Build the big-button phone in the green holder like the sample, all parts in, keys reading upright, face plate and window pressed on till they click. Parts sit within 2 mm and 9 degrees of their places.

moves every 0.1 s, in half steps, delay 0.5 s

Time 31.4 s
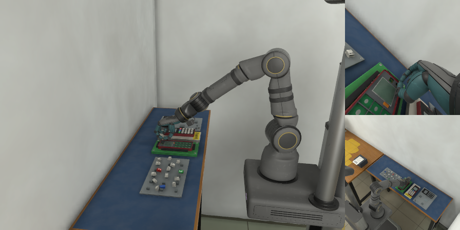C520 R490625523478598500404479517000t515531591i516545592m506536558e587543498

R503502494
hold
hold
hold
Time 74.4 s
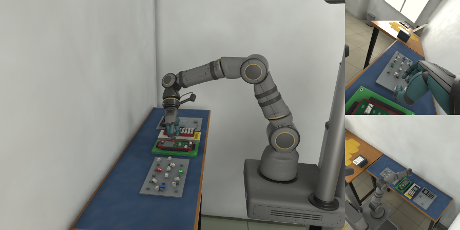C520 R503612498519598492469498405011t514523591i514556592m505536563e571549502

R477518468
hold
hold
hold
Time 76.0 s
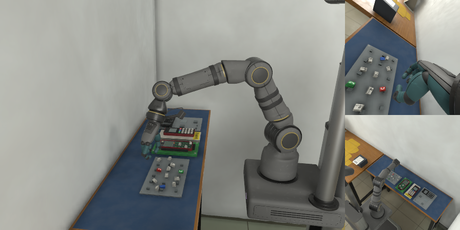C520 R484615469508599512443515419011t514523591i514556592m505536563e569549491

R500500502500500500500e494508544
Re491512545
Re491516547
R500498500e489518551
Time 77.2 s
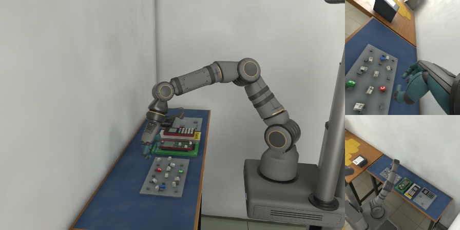C520 R484614469508599513443515419011t514523591i514556592m505536563e565554513

R586502621506450539500e626516585
R586510625504448541500e626548609
R584526623500446542500e621576617
R577544612496448542500
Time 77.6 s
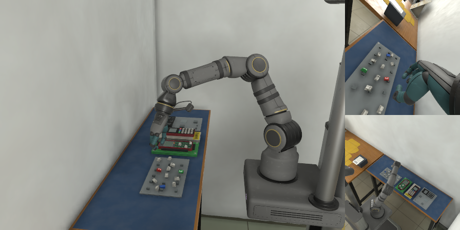C520 R490610478495599516453512413011t514523591i514556592m505536563e574551518

R567560597494452538500
R553564576495460532500
R537560552496470524500
R523548532496480516500
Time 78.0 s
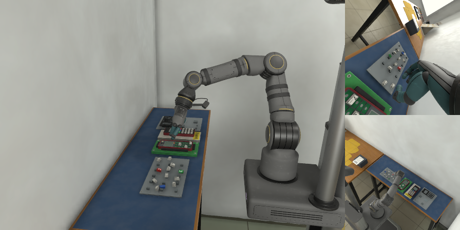C520 R503610498469594514477506403011t514523591i514556592m505536563e595552530

R511530515
hold
hold
hold
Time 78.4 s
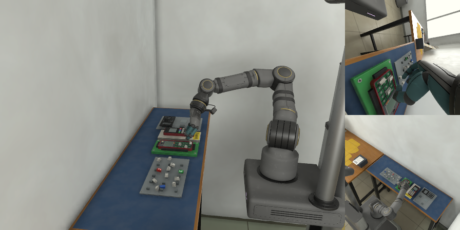C520 R514619513447585500503501400011t514523591i514556592m505536563e611568547

hold
hold
hold
hold
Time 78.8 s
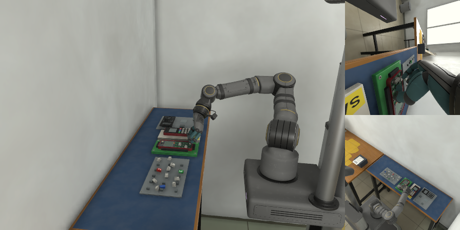C520 R516624516443582495509500400011t514523591i514556592m505536563e615576551

hold
R504504500
R508510501
R512512501
R510512501
hold
R502504502
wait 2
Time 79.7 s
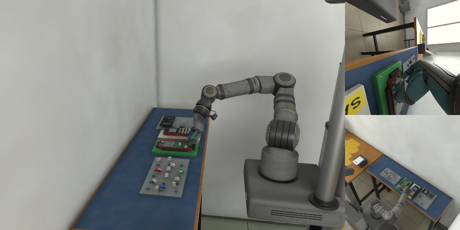C520 R516624516443582495509500400011t514523591i514556592m505536563e615576551

R500500500
Rt500503500i500497500
Rt500505500i500495500
hold
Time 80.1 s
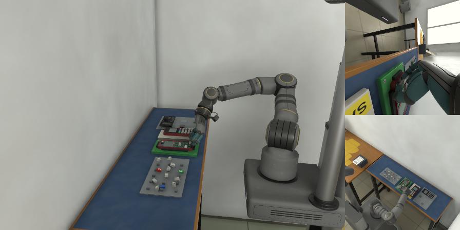C520 R518626516443582495509500400011t514523591i514556592m505536563e617577550

Ri500495500
Ri501495500
Rt500501500i501495500
Rt500498499i500498499
Rt500500498m500500498
Rt501503498i501497498m500500497
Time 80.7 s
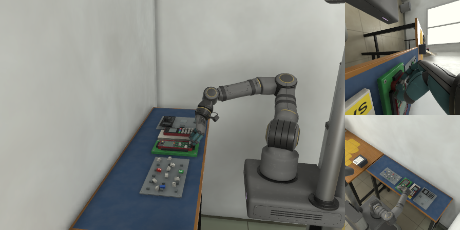C520 R518626516443582495509500400005t514527591i515552592m505536563e617577550

hold
Rm500500497
Ri500497499
Rm500500498
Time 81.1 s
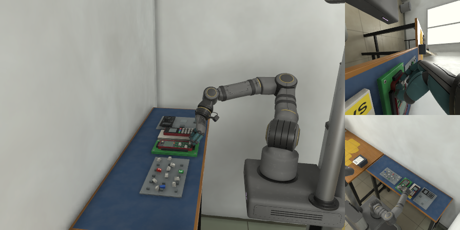C520 R518626516443582495509500400004t514527591i515549593m505536563e617577550

hold
hold
hold
R498500500
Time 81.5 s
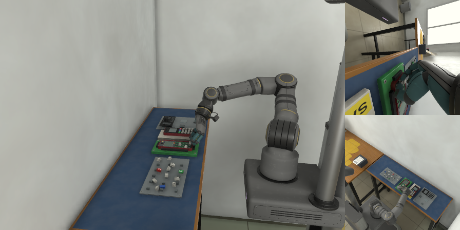C520 R518626516443582495509500400004t515526590i516549592m505536559e617577550

hold
R498502498
hold
hold
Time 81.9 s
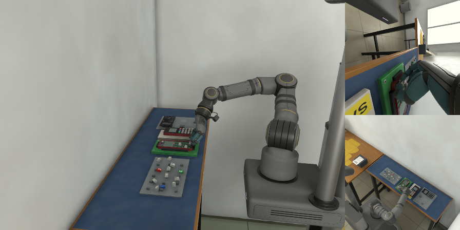C520 R518626516443582495509500400004t515526590i515549592m505536558e617577550

R498500500
hold
R496494496498502496500
R495482489499506488500
R492472477501516472500
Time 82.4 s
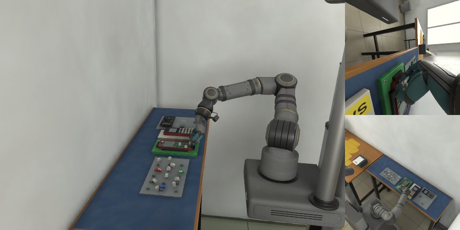C520 R518626516443582495509500400004t515526590i515549592m505536558e617577550

R487474467501528452500
R484482458498536438500
R480490454495540429500
R480494454491542429500
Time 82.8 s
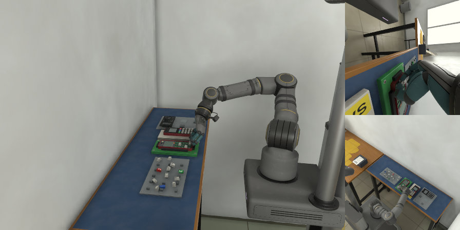C520 R518626516443582495509500400004t515526590i515549592m505536558e617576550

R480496454487542428500
R480498456481542430500
R480502456477542431500
R482506458472544433500
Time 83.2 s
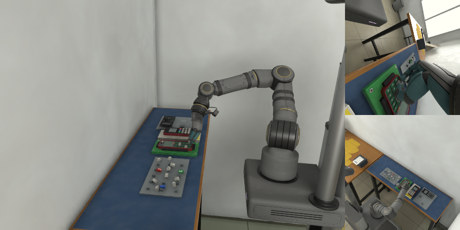C520 R517623511463593501496500400004t515527590i515549592m505536558e609566545

R484512460468544435500
R486518462464542436500
R485524466460542440500
R489530469461540446500t500502500i501497498
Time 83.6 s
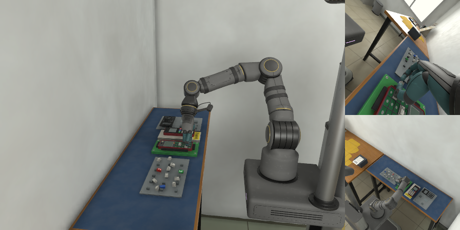C520 R515622503504600498471500404003t515527590i515549592m505536558e593558538

R490532475464536454500
R494526481473526467500
R497516492484514482500
hold
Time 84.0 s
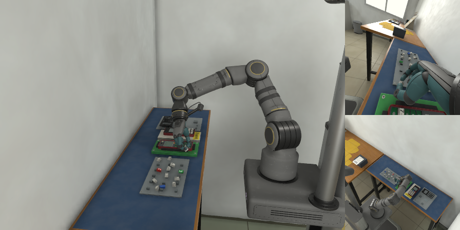C520 R513623496539589476448500414003t515527590i515549592m505536558e581562539

hold
R500500500
hold
hold
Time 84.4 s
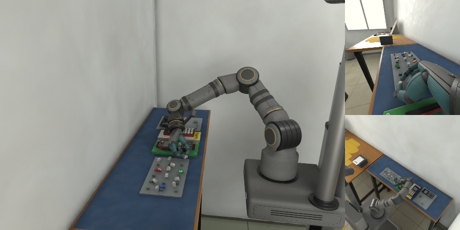C520 R512627490553569452433500426004t515526591i516548592m505536558e576569543

hold
hold
hold
R500502502
R500504502
R500506502
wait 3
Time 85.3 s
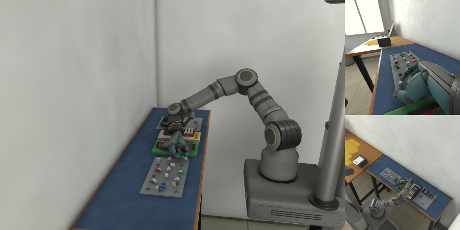C520 R512628490555564446430500429004t515526591i516548591m505536558e575570544

Ri500498500
Rt500501500i500499500
Rt500499500i500501500
Rt500498500i500502499
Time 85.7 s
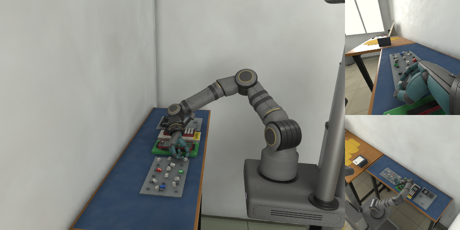C520 R512629490555564446430500429004t515526591i516548591m505536558e575571544

Rt500497500i500503500
Rt499494500i499507500m500500502
Rt500497499i499507500m500500503
Rm500500504
Ri499502500
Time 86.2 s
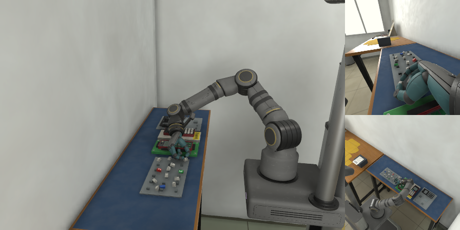C520 R512629490555564446430500429004t515526591i516548592m505536558e575571544

hold
Rm500500501
hold
hold
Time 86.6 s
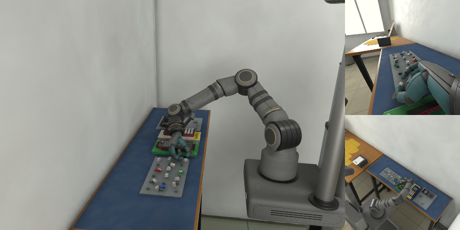C520 R512629490555564446430500429011t514522591i515554591m505536559e575571544

R498490504502500504500t499501500i500499500
R495482506509500509500t500502499i501498499m500500498
R493478507522502522500t500501500i500499500m500501500
R493484507537502536500m500500501
R493492507548504547500t500500501
R493500507553504552500
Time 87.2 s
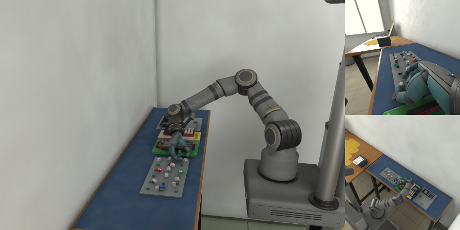C520 R512629490555564446430500429012t515522590i514557591m505536562e575571544

R495508506548504545500
R500512502537502536500
R500512500522500520500
R500506500
